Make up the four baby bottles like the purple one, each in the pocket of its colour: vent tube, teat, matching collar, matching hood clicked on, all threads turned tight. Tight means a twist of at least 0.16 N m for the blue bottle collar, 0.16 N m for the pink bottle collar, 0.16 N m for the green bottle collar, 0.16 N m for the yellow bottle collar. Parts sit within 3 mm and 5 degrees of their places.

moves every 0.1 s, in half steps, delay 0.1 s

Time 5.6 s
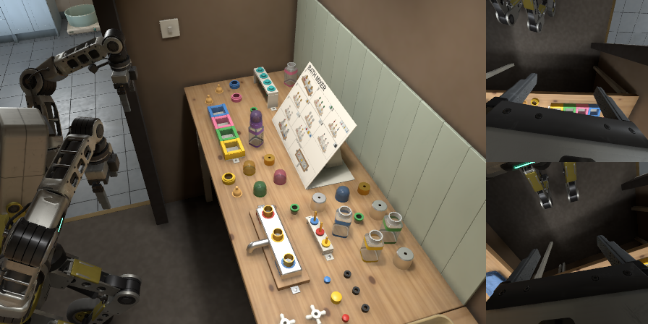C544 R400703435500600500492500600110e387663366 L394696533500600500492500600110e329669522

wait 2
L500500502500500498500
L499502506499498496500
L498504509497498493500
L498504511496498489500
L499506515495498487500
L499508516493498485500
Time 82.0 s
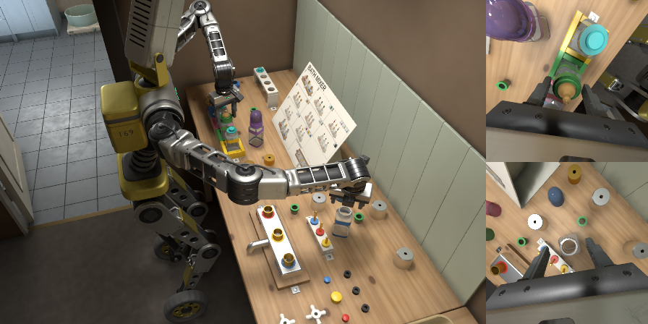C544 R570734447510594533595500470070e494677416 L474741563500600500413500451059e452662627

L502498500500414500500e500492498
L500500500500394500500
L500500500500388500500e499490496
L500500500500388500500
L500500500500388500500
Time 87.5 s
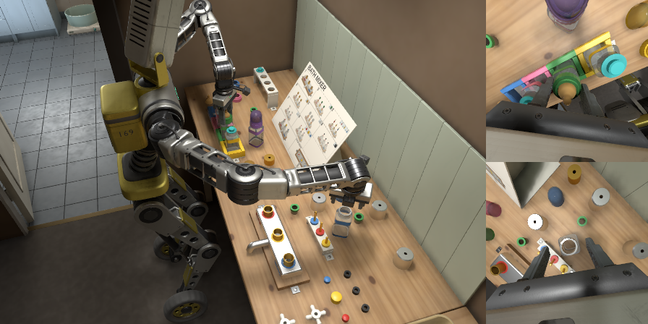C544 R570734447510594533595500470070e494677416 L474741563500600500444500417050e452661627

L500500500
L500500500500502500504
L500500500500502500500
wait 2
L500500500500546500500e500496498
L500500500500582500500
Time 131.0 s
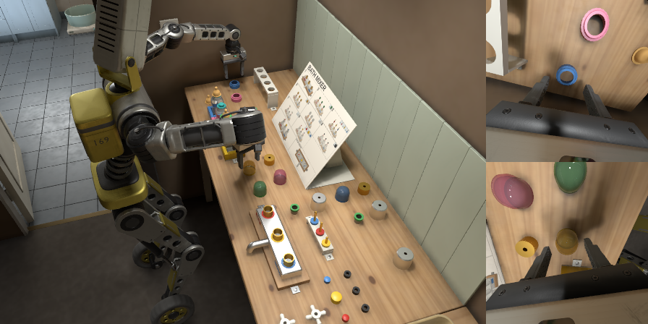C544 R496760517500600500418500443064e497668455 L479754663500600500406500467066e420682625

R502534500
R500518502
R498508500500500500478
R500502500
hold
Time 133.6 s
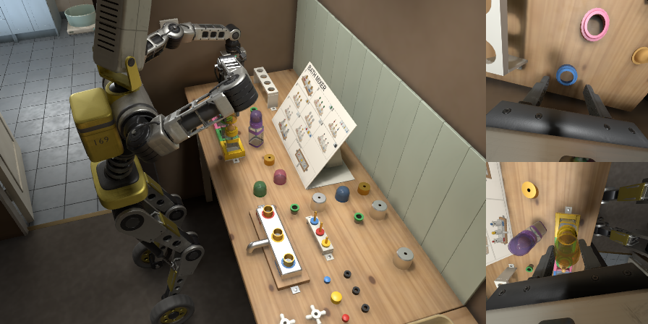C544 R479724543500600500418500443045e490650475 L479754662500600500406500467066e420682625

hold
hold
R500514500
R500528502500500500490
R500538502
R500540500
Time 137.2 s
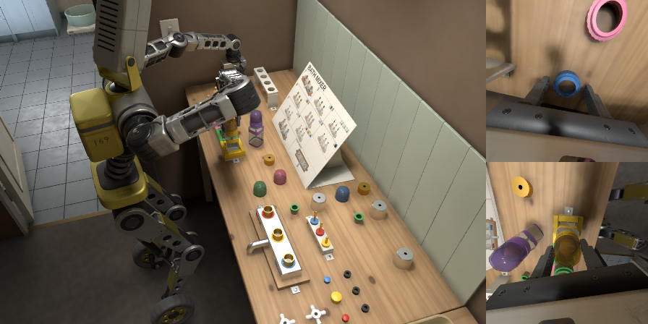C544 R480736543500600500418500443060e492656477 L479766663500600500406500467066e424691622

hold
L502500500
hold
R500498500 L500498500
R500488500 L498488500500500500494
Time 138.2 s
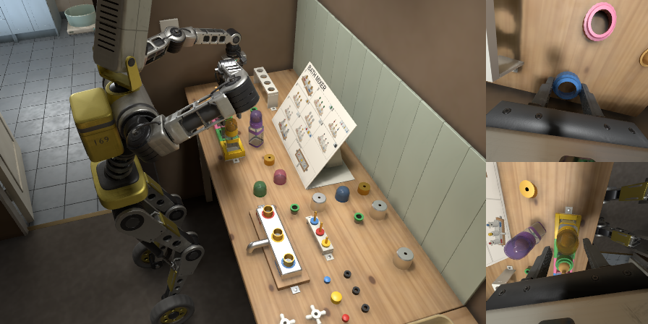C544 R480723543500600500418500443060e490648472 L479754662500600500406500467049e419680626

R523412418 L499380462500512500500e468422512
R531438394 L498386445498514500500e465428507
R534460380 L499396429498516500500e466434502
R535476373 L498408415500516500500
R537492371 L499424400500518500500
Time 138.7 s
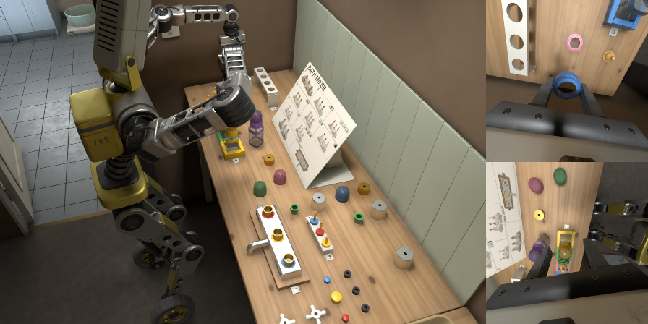C544 R487704517500600500418500443060e486647441 L479723648500600500402500479049e409661627

R537502373 L499434390498518500500
R534510388e465542401 L498448384498520502500e491460487
R527516407e467540423 L499458378498520502500e501462484
R518520435498500500500e476534450 L499468376500520500500e506468480
R511524461 L499476376498520500500e514474479
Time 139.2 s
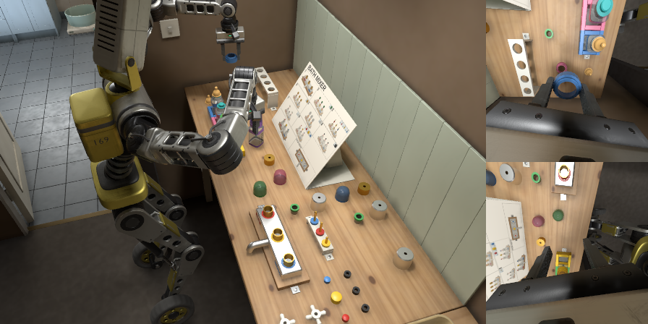C544 R495705488500600501418500443060e478658417 L479708617500600500400500497049e407651624

R507516484 L498482374498518500500e521474474
L498486372498518500500e529474468
R500502500 L500490372500518500500e536476463
L500496372500516500500e541478458
L498500372498516500500e546480453
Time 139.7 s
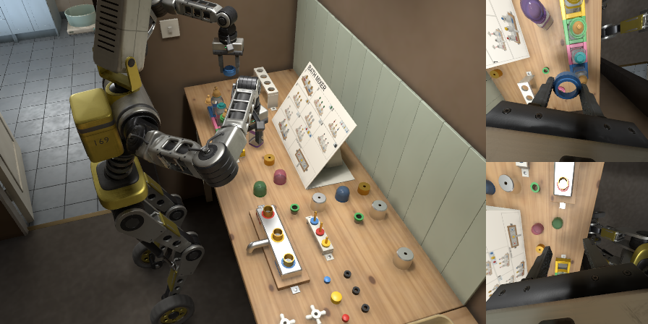C544 R496708484500600500418500443060e477659415 L478704583500600501401500514049e416644615

L498504374498514500500e547484448
L499510388498512500500e545490449
L499514409498510500500e538494454
L498516437
L499516462
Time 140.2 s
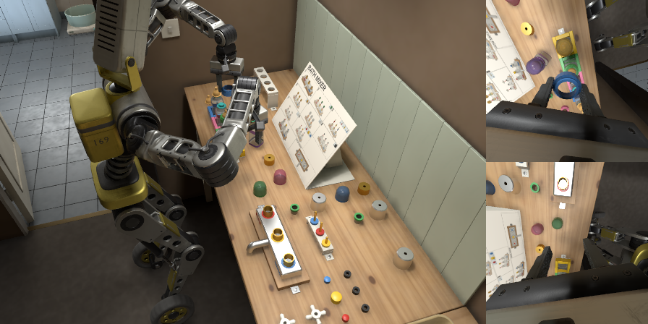C544 R496708484500600500418500443060e477659415 L478705555500600500403500525049e425641603

L501510482
L501504496
hold
hold
L500500500
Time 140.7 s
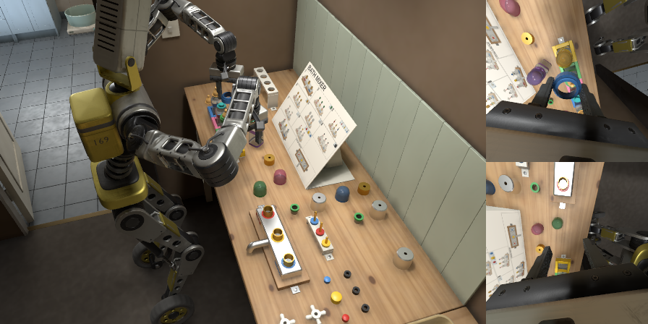C544 R496708484500600500418500443060e477659415 L478708550500600500403500525049e428642601

hold
B500500499
B494500492
B482500480
R497500496 B469501466
R495498495 L495496495502502498500 B457502453
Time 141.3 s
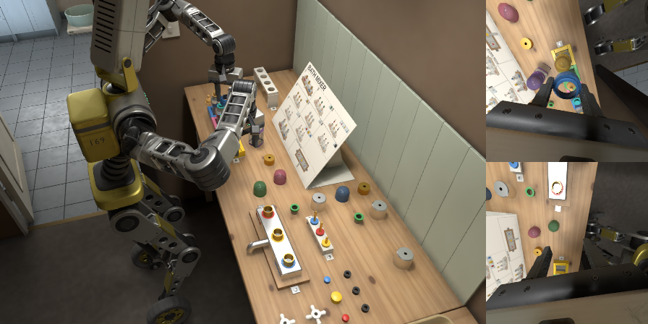C544 R492708479500600500415499447060e472659412 L476708545499600499404500529049e428642598

L499498496 B448503442
R498498498 B441503435
B438504431
B437504430
B439504432
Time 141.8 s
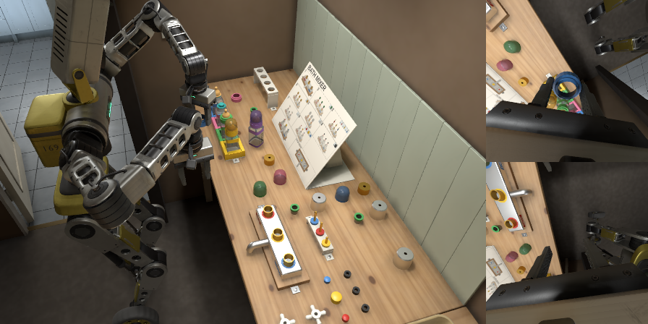C544 R448708443500600500405500470060e409659383 L450708511500600500416500554049e417641574

B444503437
B451503444
B460502455
B472501468
L502502502 B485500482
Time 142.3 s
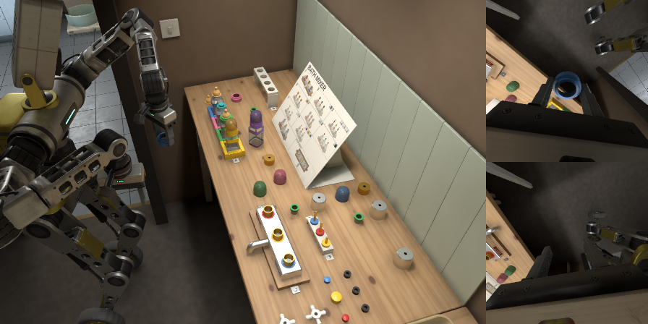C544 R411708425500600500401500489060e361659373 L425708492501600500427500569049e406641560

R506502501 L505502503 B497500492
B509500490
B519500478
L502502498 B529499463
B537498451
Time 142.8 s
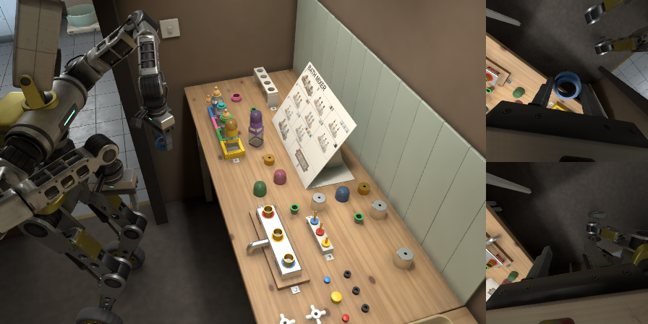C544 R412708419500600500400500496060e358659371 L431708484500600500433501574049e416641554

R500502498 B545498441
L502500498 B551497434
B555496428
B557496425
B557496425
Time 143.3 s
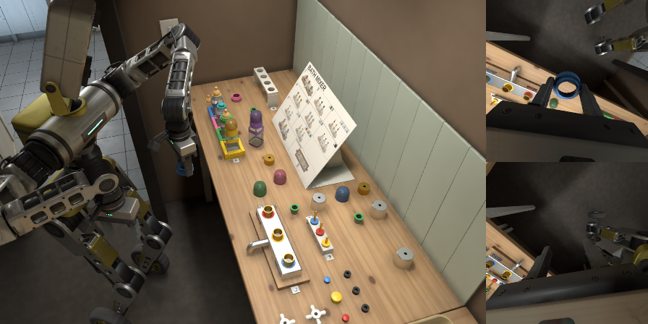C544 R417708394500600500402500522060e353659361 L452708453500600500453500588049e455641524

B556496427
B553496431
B548497438
L498500500 B540498447
B532499457
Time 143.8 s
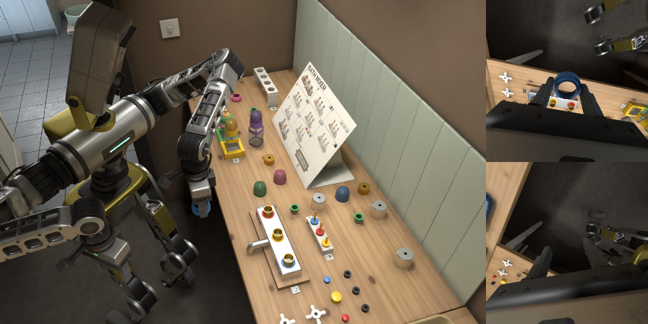C544 R416708370500600500411500545060e346660353 L465708418500600500476500597049e485641486

B523499469
B514500482
R502498502 L501498504 B505500495
L501498504 B500500505
B500500513
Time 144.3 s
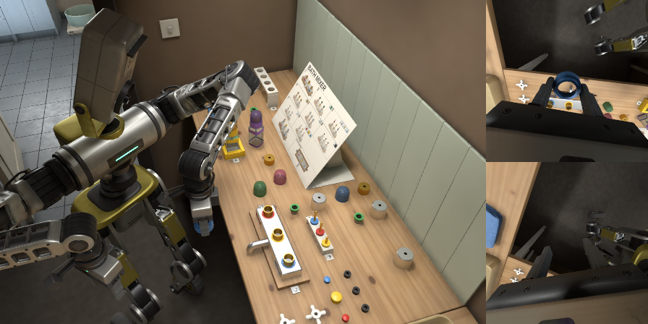C544 R416708364500600500413500550060e345659352 L467708409500600500482500598049e491641476

B501500519
B503500526
L500500502500498500500 B504500533
L500500502 B504500539
B504500545
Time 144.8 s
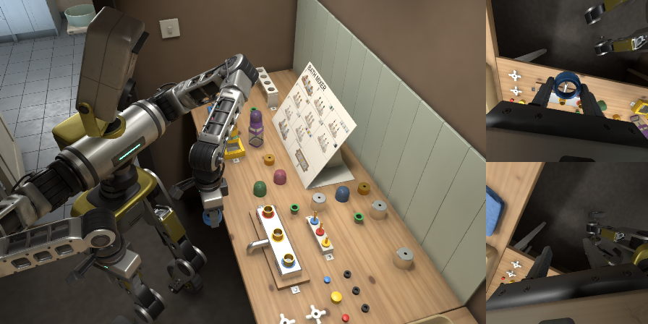C544 R426708366500600500409500542060e355659348 L473708416500600500472500596049e491641483

B505500550
B505501556
R502502502 B506501561
L500500502 B506500566
B506500570
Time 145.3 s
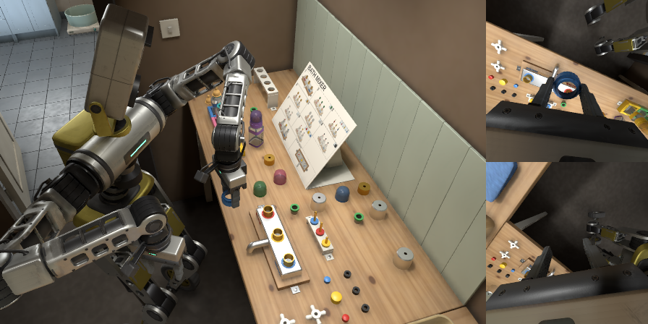C544 R452708376500600500402500519060e389659341 L486708435500600500451500587049e487641506

L500500500 B507500574
R500498500 L500500502 B507501577
B507501580
B507501582
B508500583
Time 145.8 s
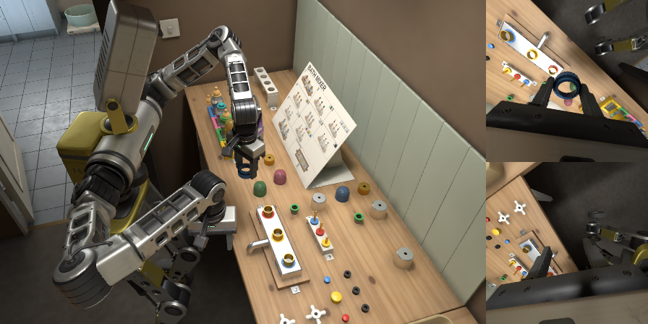C544 R480708396500600500401500490060e430659345 L495708463500600500427500569049e476641531

B508500584
B508500584
B508501584
B508501583
B507501582
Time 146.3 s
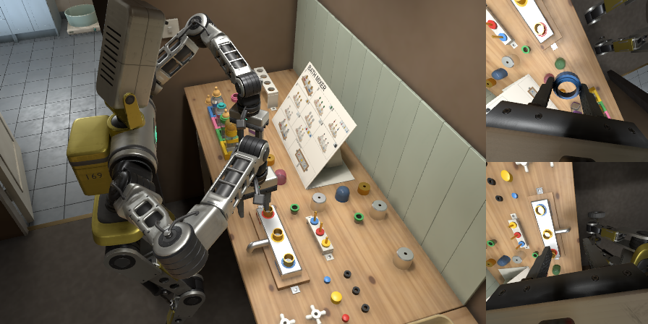C544 R501708423500600500407500462060e464659357 L496708491500600500411500545049e461641549

B507501580
B507500577
B507500574
B506500570
B506501566
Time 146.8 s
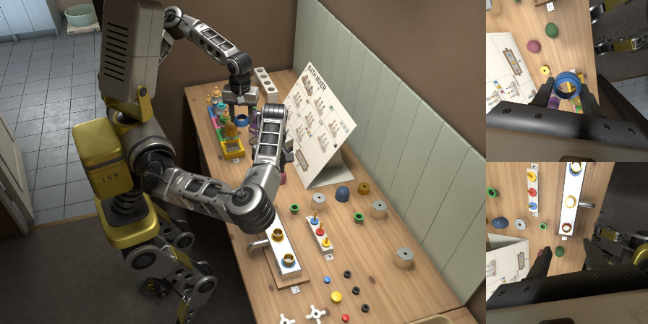C544 R514708458500600500424500435060e502659387 L488708521500600500401500515049e433641566

B506501562
B505500557
B505500551
R500500498 B504500545
B504500539
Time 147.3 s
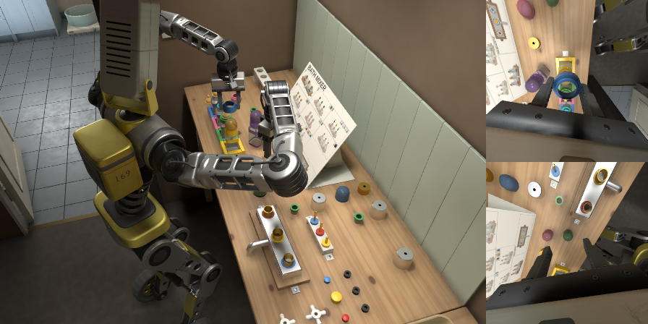C544 R516708482500600500439500421060e519659410 L478708539500600500400500494049e414641572

L502500500 B503500533
R500500498 B502500527
B502500520
R500500498 L500500498 B501500513
hold
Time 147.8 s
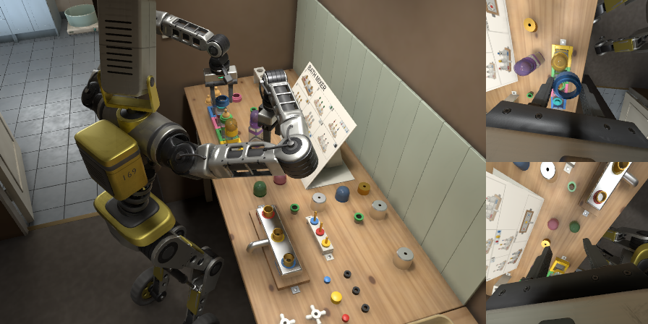C544 R515708492500600500447500415060e525659421 L472708546500600500401500485049e407642572

hold
hold
hold
hold
hold
R498510500500500500504 L500492500
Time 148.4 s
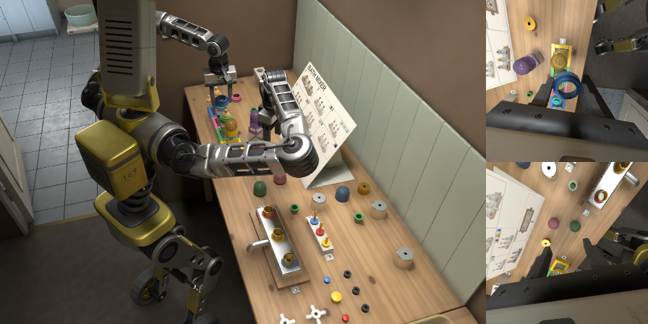C544 R515708493500600500447500415060e525659422 L472708546500600500401500485049e406641572

R496522499 L498486502
R493542497500498500500 L497486519500496500500
R489562496500496500500 L494496542500486500500
R485582497500494500500 L486518578500460500500
R479596496500492500500 L482538607500434500500
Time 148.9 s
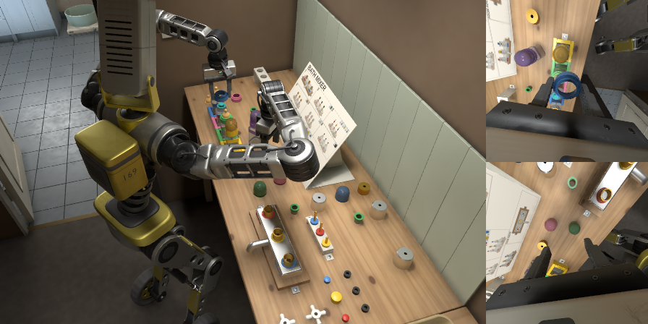C544 R513722492500600500449500414064e527664421 L471707555500600500404500471049e402642575

R475602495500490500500e508524509 L480544622500416500500e466518527
R474598493500490500500 L479544624500408500500e472516522
R474586493502492500500 L479540624500406500500e479518518
R477572494502494500500 L480538622500410500500
R485552497500496500500e508532511 L482534607502426500500
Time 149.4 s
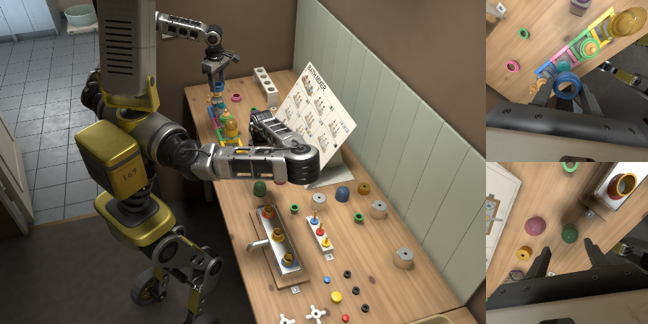C544 R506746490500600500456500410064e529670425 L465719588500600499457499410049e395648581

R493534497 L484534589502444500500
R498518498 L491530559502464500500
R500506500 L494526534500482500500
R500502500 L499516515500494500500
hold
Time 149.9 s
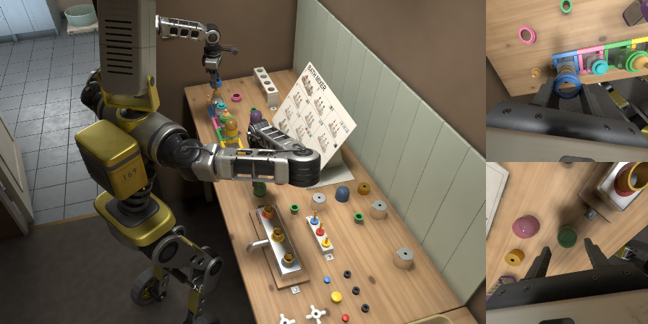C544 R505751490500600500457500410064e530674426 L462726603500600499487499401049e395653584

L502500498502500500500
L500500498
hold
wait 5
L500500498
hold
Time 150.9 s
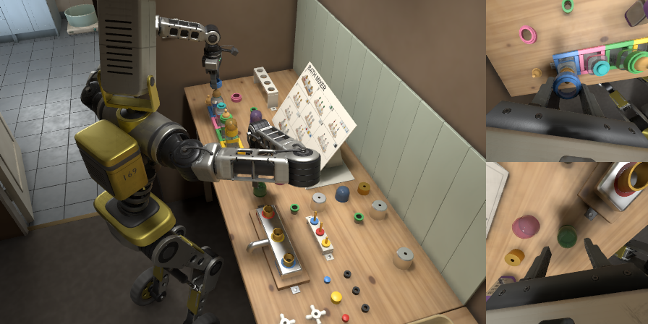C544 R505751490500600500457500410064e530674426 L463726602500600500487500401049e395653584

hold
hold
L498518500
L498540498
L498554498
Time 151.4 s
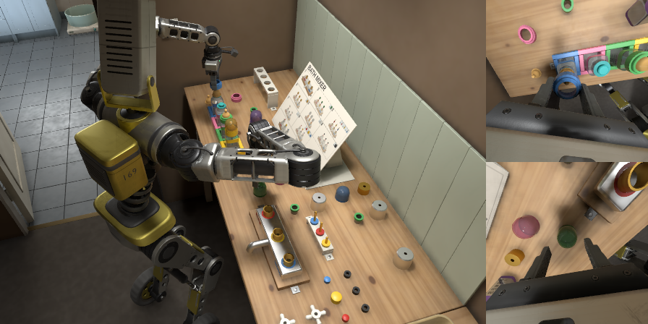C544 R505751490500600500457500410064e530674426 L462730602500600500487500401049e395655585

L500554500
L500542500e511514502
L500526500500508500500
L502510500500548500500e496522509
L500504500498592502500
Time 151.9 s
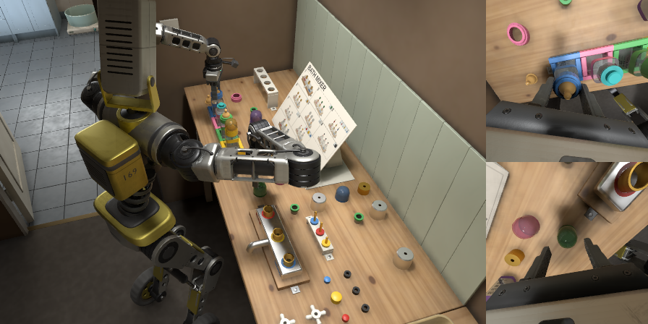C544 R505751490500600500457500410064e530674426 L462739602500600501473501404049e396660586

L498504500498614500500
L498504500500618500500
L498504500500618502500e497516505
L500504500500620502500
L500504500500620502500e501514504
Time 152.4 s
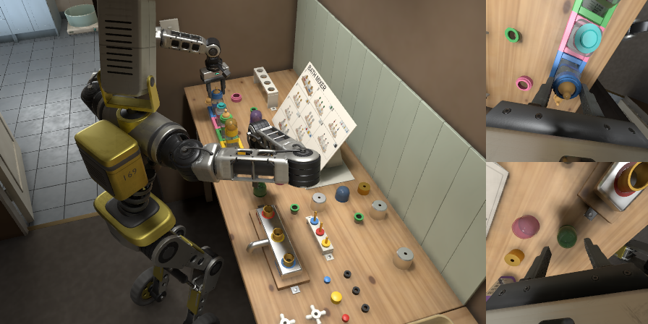C544 R505751490500600500457500410064e530674426 L463739602500600501402500479049e394665588

L500504500498618500500
L498504500498618500500e494510503
L498504498500618500500
L500504498500618502500
L500504498500620502500e500512502
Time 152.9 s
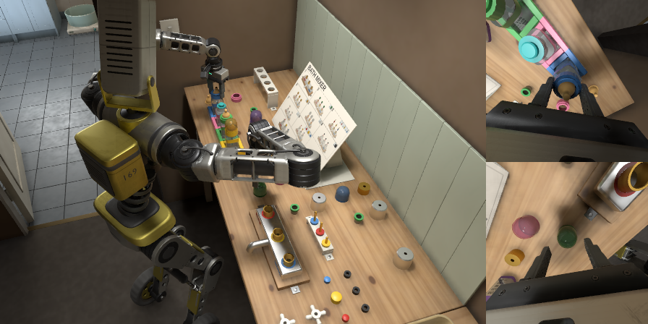C544 R505751490500600500457500410064e530674426 L463739602501600500428500570049e393668589

L500504498500620500500
L498504498500618500500e496508503
L498504498500618500500
L498504498500618500500
L498504498500618502500e500508502
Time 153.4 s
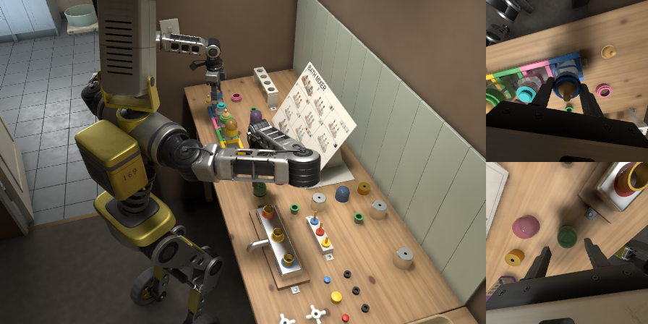C544 R505751490500600500457500410064e530674426 L463740602501600501540499592049e392671590

L500504498498618502500
L500504498498620502500
L498504498500620500500e498510502
L498502498500618500500
L498502498498618500500e496504501
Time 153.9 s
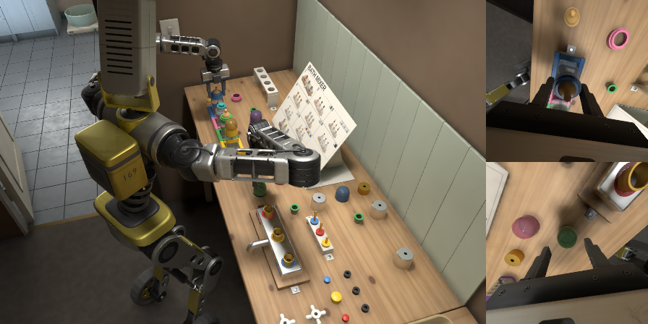C544 R505751490500600500457500410064e530674426 L463740602501600501599499517049e392673590

L498502498498618500500
L498502498500618500500
L498502498500618500500e502506502
L498502500498608502500
L500502500498568502500
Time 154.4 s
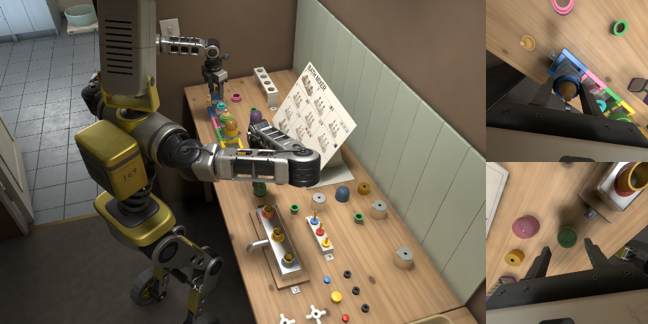C544 R505751490500600500457500410064e530674426 L462740602500600500553500415049e392675590

L500502500500526500500
hold
hold
L500502500498500500510
hold
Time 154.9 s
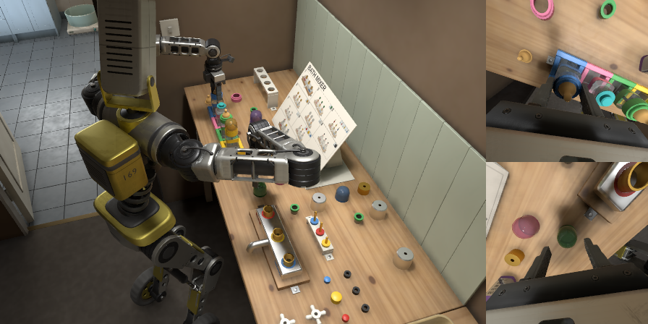C544 R505751490500600500457500410064e530674426 L462740602500600500543500410049e392675591

hold
L500498500
L500498500500490500500
L500498500502452500500
L500498502502410500500e504490499
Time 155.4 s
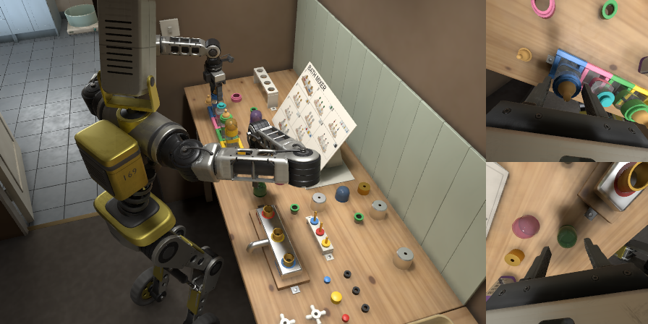C544 R505751490500600500457500410064e530674426 L462740602500600500556500417059e392676591

L500498502500390500500
L502500500500388500500
L502502500500388500500e502492498
L500500500500386500500
L500498500500386500500
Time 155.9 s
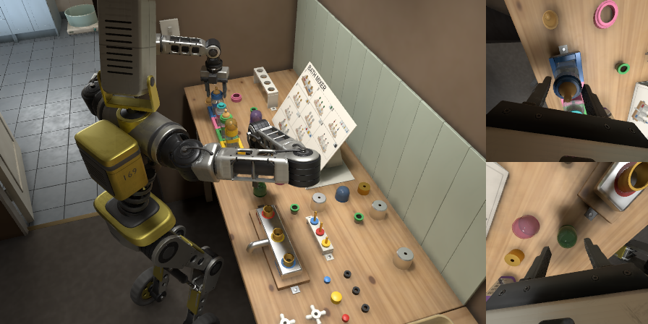C544 R505751490500600500457500410064e530674426 L462740602500600500600500506059e392673590

L500500500500386500500e500490498
L500502500500386500500
L500500500500386500500
L500500500500386500500e502490498
L500500500500394500486
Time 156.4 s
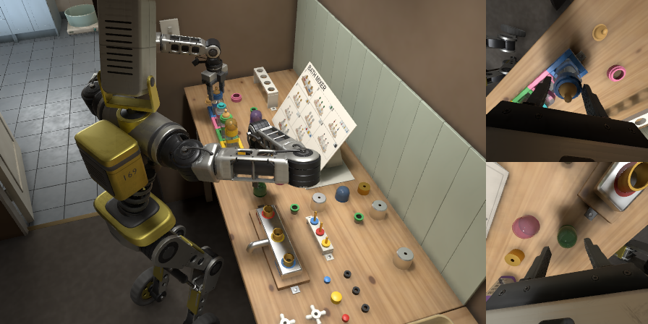C544 R505751490500600500457500410064e530674426 L462740602500600500543500590059e393671590

L500498498500434500500
L500500500500476500500
hold
L500500500500508500500
L500500500500550500496
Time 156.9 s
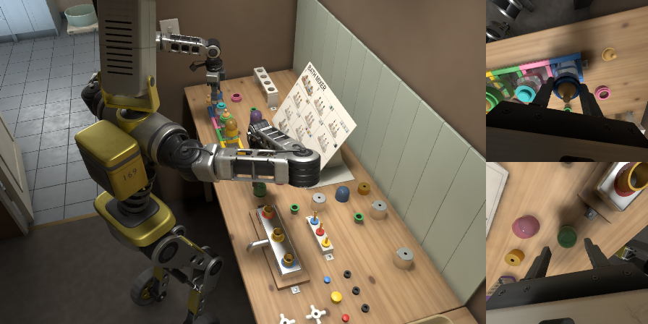C544 R505751490500600500457500410064e530674426 L462740602500600500515500599048e393671590

L498500500500594500500e500504502
L500502500500614500500
L500502500500616500500
L500502500500618500500e498504500
L500502498500618500500
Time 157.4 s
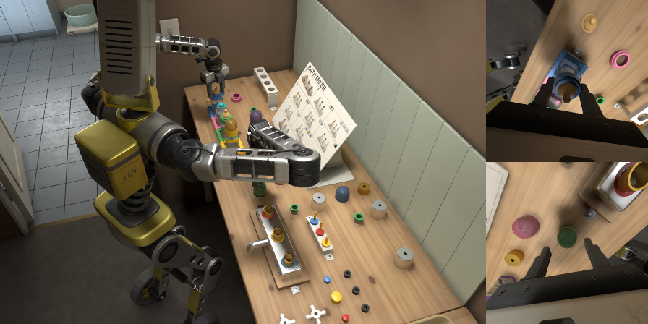C544 R505751490500600500457500410064e530674426 L462740602500600500592500540048e392673590

L500502498500618500500
L500502498500618500500e500508502
L500502500498618500500
L500502498498618500500
L500502498500618500500e498504500
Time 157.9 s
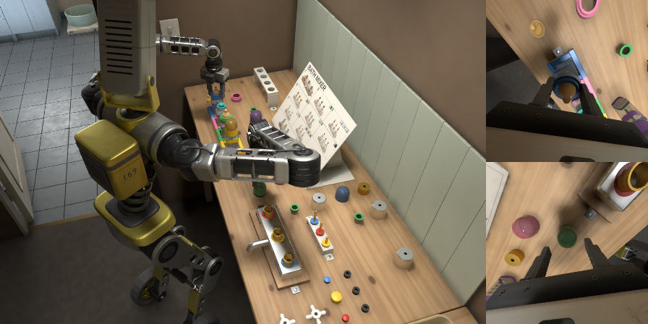C544 R505751490500600500457500410064e530674426 L462740602500600500584500445048e392674590

L500502498500610500500
L500502500498570500500
L500502500
hold
L500502498500500500500
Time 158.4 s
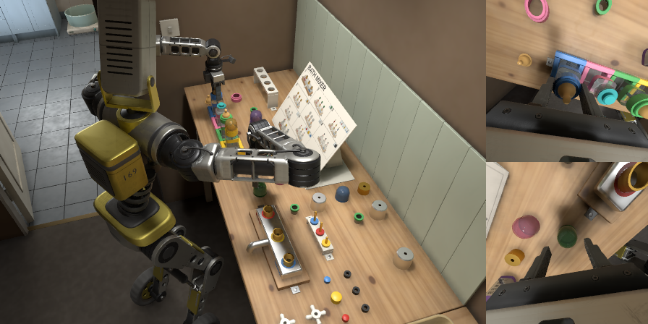C544 R505751490500600500457500410064e530674426 L462740602500600500535500406048e392676590

hold
L500502498500500500511
hold
hold
hold
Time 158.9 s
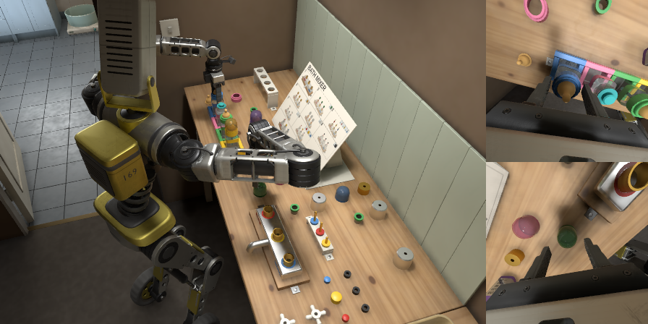C544 R505751490500600500457500410064e530674426 L462741602500600500535501406059e392676590

L500498502498492500500
L500498502500454500500
L500498500500412500500e502494500
L500500500500392500500
L500500500500388500500e498490498
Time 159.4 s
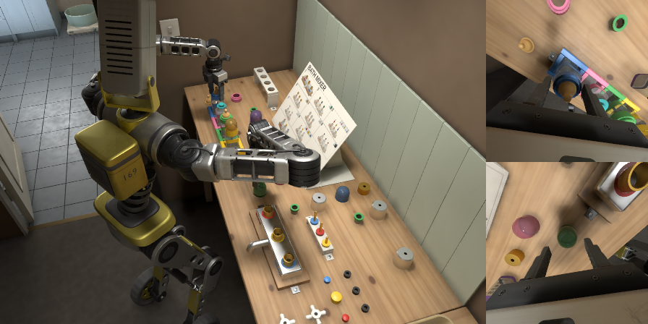C544 R505751490500600500457500410064e530674426 L462740602500600500578500438059e392675590

L500500500500388500500
L502498500502388500500
L500500500502388500500e504492499
L500500500500388500500
L500500500500388500500
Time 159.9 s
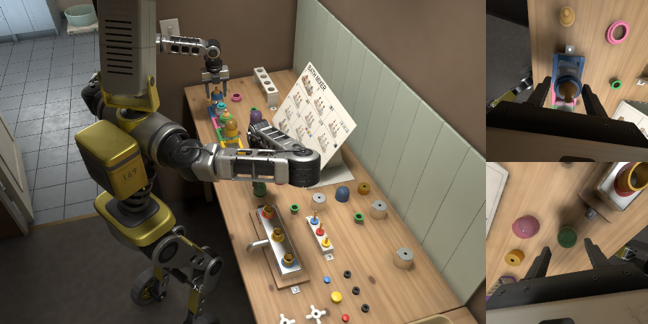C544 R505751490500600500457500410064e530674426 L462740602500600500593500537059e392673590

R500500500 L500500500500388500500e502490498
L500500500500388500500
L500498500500386500500
L500500500500386500500e502490498
L500500500500388500500
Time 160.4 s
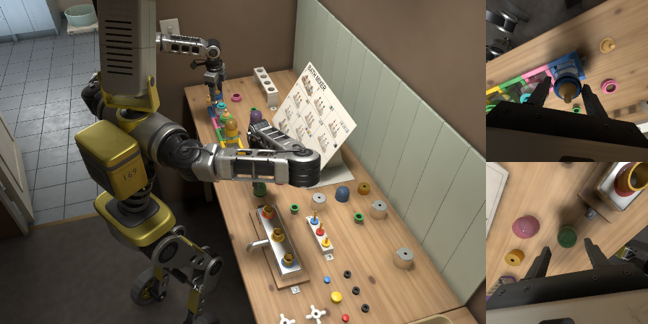C544 R505751490500600500457500410064e530674426 L462740602500600500514500599059e393671590

L500500500500388500500
L500500500500388500500e502490498
L500500500500388500500
L500500500500388500500e503484495
L500500500500388500500
